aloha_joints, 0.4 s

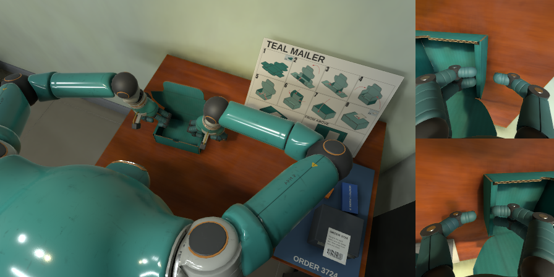R joints 84 54 -77 115 70 -67 -13, 441 -80 803, 14 20 -97, -9 98 19, 25, tips 0 -22 130, 12 18 124, -12 21 129. L joints 67 52 -57 116 63 -82 -14, 435 101 801, 13 -19 -97, -3 98 -19, 26, tips 0 22 129, 12 -20 125, -12 -21 131. Torso joints 442. Base. Camera 22 -250 1644, 43 17 -89, 34 -94 -1
[1.165, 0.902, -0.990, 2.032, 1.107, -1.424, -0.244, 0.21, 0.000, 0.022, 0.129, 0.012, -0.020, 0.125, -0.012, -0.021, 0.131, 1.469, 0.947, -1.351, 1.999, 1.217, -1.173, -0.231, 0.20, 0.000, -0.022, 0.130, 0.012, 0.018, 0.124, -0.012, 0.021, 0.129, 0.442, 0.000, 0.000, 0.000]

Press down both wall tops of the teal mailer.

[1.165, 0.899, -1.002, 2.024, 1.088, -1.429, -0.244, 0.22, 0.000, 0.023, 0.129, 0.012, -0.023, 0.137, -0.012, -0.022, 0.131, 1.455, 0.940, -1.370, 1.986, 1.186, -1.172, -0.231, 0.24, 0.000, -0.022, 0.130, 0.012, 0.027, 0.138, -0.012, 0.021, 0.132, 0.439, 0.000, 0.000, 0.000]
